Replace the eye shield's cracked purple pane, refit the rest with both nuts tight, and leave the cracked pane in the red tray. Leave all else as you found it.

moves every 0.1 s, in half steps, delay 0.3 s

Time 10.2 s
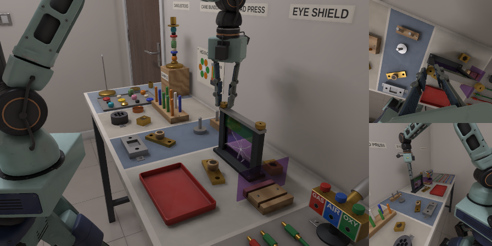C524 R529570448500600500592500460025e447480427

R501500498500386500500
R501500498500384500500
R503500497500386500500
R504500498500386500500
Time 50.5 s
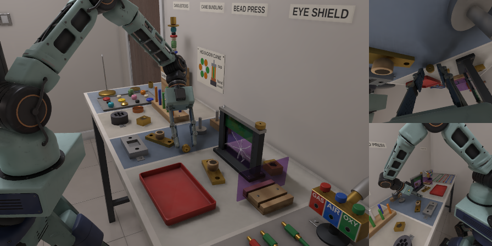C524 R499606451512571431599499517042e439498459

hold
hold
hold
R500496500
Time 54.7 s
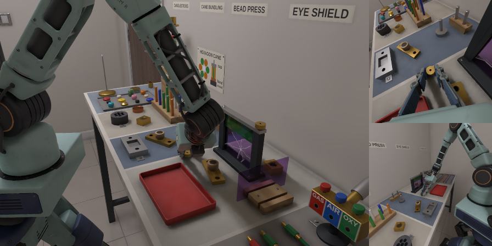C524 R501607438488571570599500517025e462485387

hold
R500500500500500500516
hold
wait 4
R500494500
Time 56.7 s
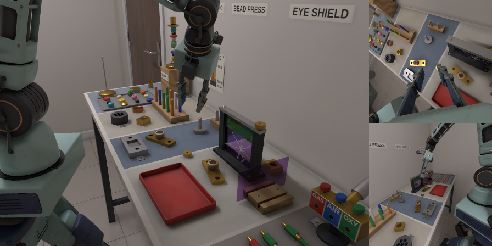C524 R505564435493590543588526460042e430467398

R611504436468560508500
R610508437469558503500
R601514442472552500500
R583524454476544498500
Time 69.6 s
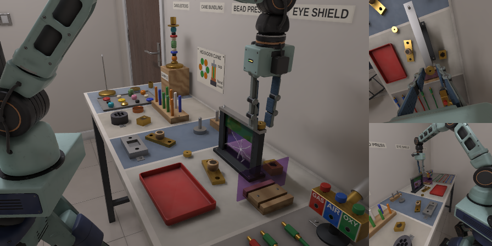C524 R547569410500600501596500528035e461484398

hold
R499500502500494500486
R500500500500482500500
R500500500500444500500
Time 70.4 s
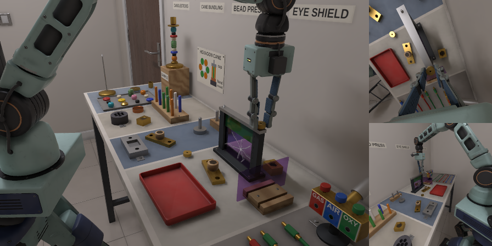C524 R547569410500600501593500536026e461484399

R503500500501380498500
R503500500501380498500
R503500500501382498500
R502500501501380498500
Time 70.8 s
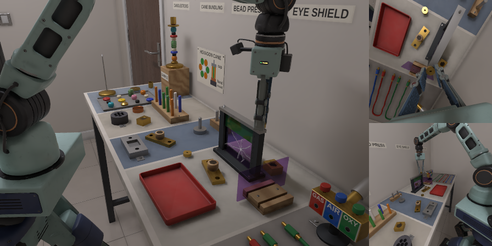C524 R546569410500600500530500595025e462484394

R502498501501380498500
R502498501501382498500
R502498501501380498500e508512471
R502498501500382500500
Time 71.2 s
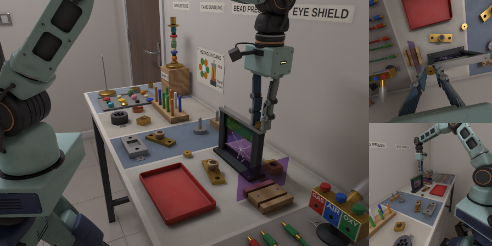C524 R546569410500600500445500583025e463485390

R502498501500380500500
R502498501501380498500
R500498503503380500500
R500498503503382500500
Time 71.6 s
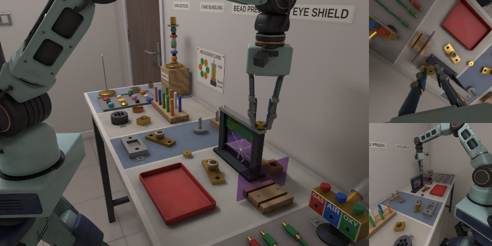C524 R547569410500600500400500509025e464487384

R500498503501380498500
R499498502501380498500e510518469
R499498502501380498500
R499498502503380500500
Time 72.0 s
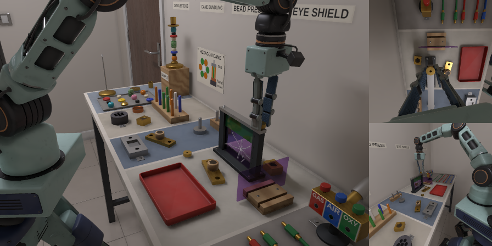C524 R547569410500600500430500428025e466490379

R499498502502390501510
R499498502500434500500
R498500499501490498500
R498502499502552501500
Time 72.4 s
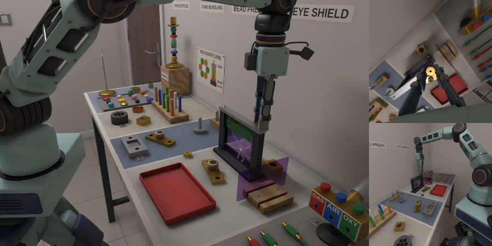C524 R547569410500600500512500401025e468494373

R500502500502598501500
R502500501500616500500
R500498500499620502500e492484522
R500500500499620502500
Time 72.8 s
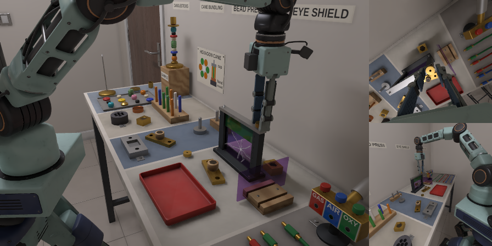C524 R547569410500600501504501400036e468494373

R500502500500618500500
R500500500500620500500
R500498500500620500500
R500500500499620502500
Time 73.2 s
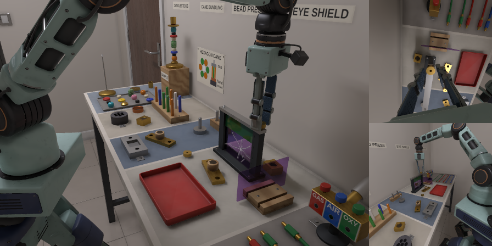C524 R547569410500600500425500434036e466490378

R500500500499618502500
R500500500500618500500e495494519
R500500500500620500500
R500500500500618500500
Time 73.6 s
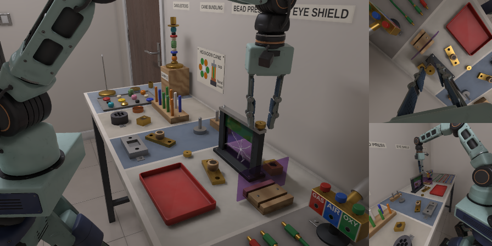C524 R547569410500600500402500518036e464487384

R502498501500620500500
R500500500499620502500
R500500497499620502500
R500500500500618500500
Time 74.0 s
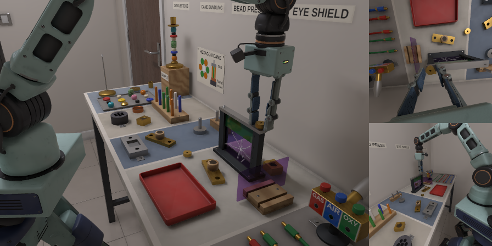C524 R547569410500600500452500588036e463486389

R500500500500618500500
R500500500500620500500
R500500500500618500500
R499500502500618500500e499496514
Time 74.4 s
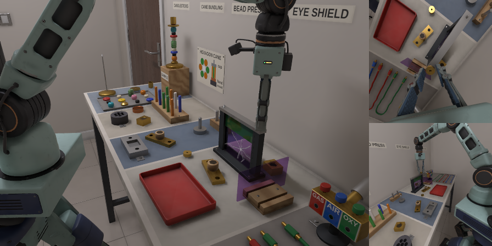C524 R547569410500600500539500592036e462484394

R500500500500612500486
R501500498500566500500
R499500502500508500500
R500500500500448500500
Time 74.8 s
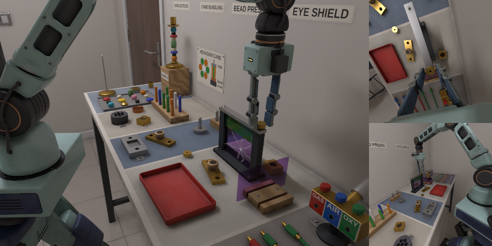C524 R547569410500600500596500528035e461484398

R500500500500402500500
R500500500500384500500
R500500500500380500500
R500500500501380498500
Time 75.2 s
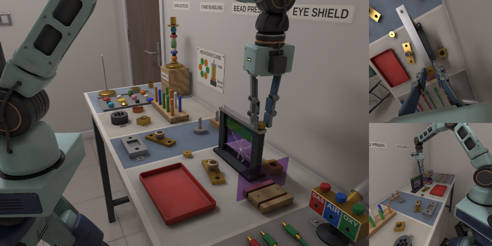C524 R547569410500600500593500536025e461483399

R500500500500382500500
R500500500500382500500
R500500500502380501500
R500500500502382501500e507510469
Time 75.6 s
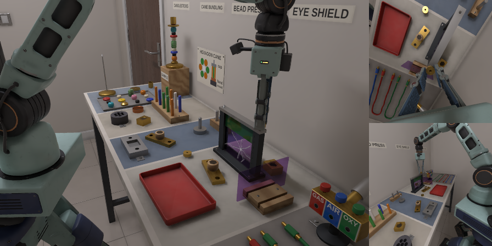C524 R547569410500600500531500595025e462484395

R500500500500382500500
R500500500501380498500
R500500500501380498500
R500500500500382500500
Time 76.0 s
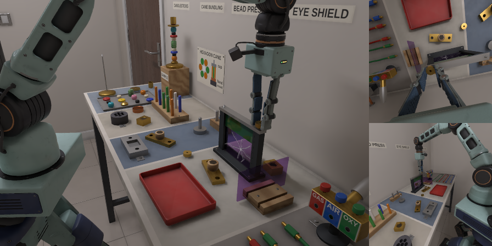C524 R547569410500600500445500583025e463485389

R500498500500382500500
R500498500500380500500
R500498500500380500500
R500498500503382500500e510518469
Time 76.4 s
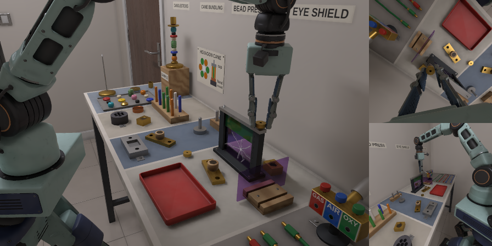C524 R547569410500600500400500510025e464487384

R500498500503380500500
R500498500501382498500
R500498500501380498500
R500498500501380498500
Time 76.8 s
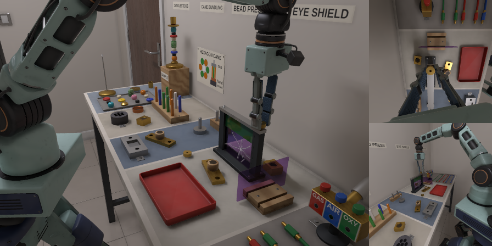C524 R547569410500600500431500428025e466490379

R500498500501390498500e511520473
R500498500501430498500
hold
R500498500500496500500
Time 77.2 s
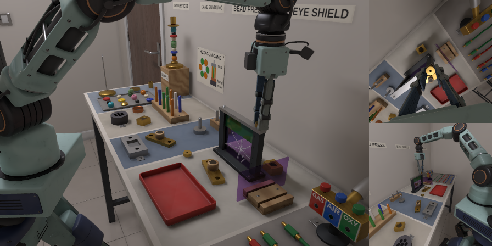C524 R547569410500600500513500401025e467493374

hold
hold
hold
hold
hold
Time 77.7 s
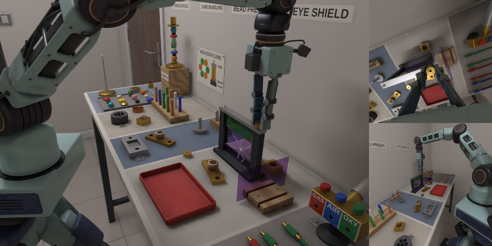C524 R547569410500600500533500406025e468495371

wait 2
R500496500500506500510
R500496500500518500500
R500498500500556500500
R499502502500596500500
R499502502499616502500
R500500500500620500500
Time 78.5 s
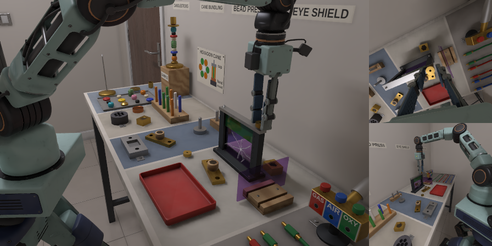C524 R547568410500600500522500402036e468495372

R501500498500618500500
R500500500502618501500
R500500500500620500500e495488519
R500500500499618502500
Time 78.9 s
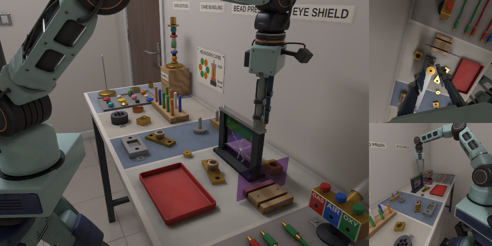C524 R547569410500600500441500419036e466491377

R500498500499620502500
R502500501500620500500
R500500500500618500500
R498500499500620500500
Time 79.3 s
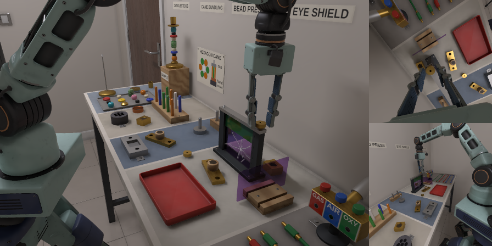C524 R547569410500600500400500495036e465488382

R500500500500620500500
R500500500499618502500
R500500500499618502500
R500500500500618500500
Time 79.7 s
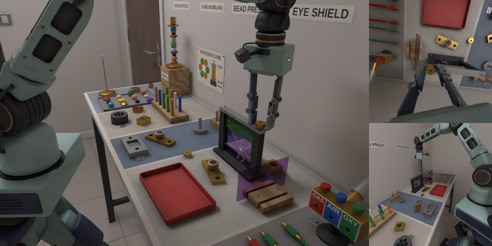C524 R547569410500600500435500576036e463486387

R500500500500620500500
R500500500500620500500e497498516
R500500500500620500500
R498500499500620500500
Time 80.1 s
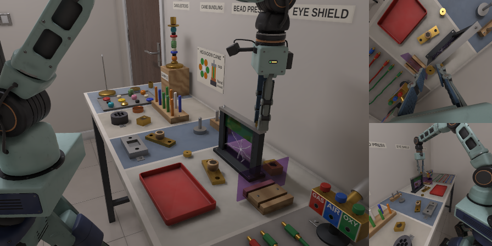C524 R547569410500600500517500599036e462484393

R500500500500618500500
R502500501500618500500
R500500500499618502500
R500500500499610502464
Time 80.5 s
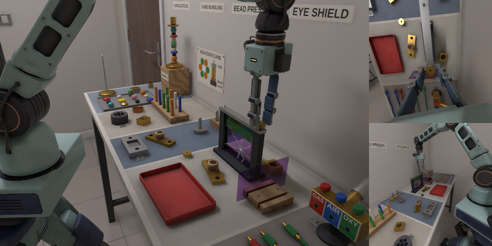C524 R547569410500600500588500548036e461484397

R500500500500566500500
R500500500500510500500
R500500500500448500500
R500500500500402500500
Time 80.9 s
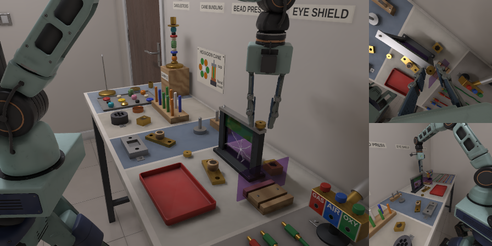C524 R547569410500600500595501468030e461484402

R501500498501384498500
R501500498501380498500e501500470
R501500498501380498500
R501500498501380498500
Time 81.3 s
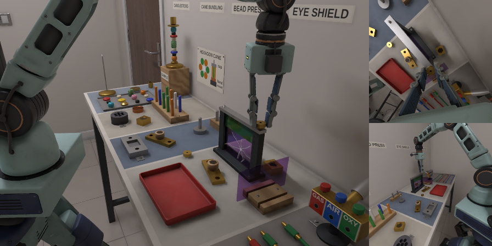C524 R547569410500600500599500514025e461484401

R501500498501380498500
R503500500501382498500
R503500500501382498500
R503500500501382498500
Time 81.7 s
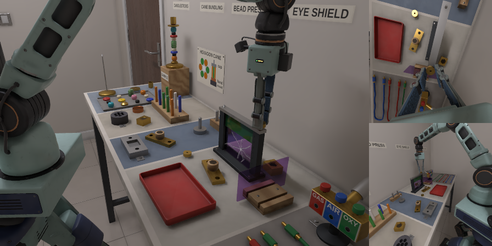C524 R546569410500600500551500586025e462484395

R503500500501380498500
R502500501501380498500e505508471
R502500501501380498500
R502500501501380498500
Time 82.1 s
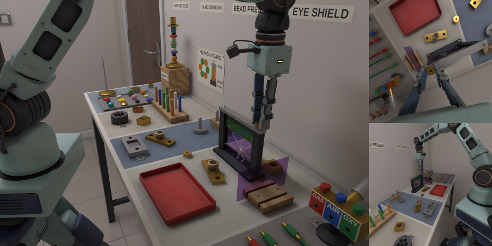C524 R546569410500600500465500594025e463485391

R502500501501380498500
R502500501500380500500
R502500501500382500500
R500500503501380498500
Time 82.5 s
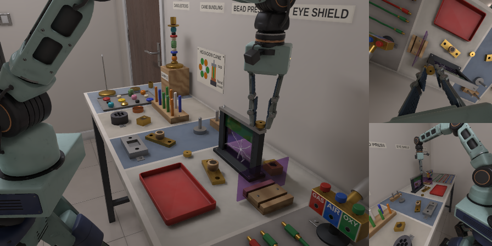C524 R547569410500600500405500530025e463487385

R500500503503380500500e510516469
R500500503502380501500
R499500502501380498500
R499500502501382498500
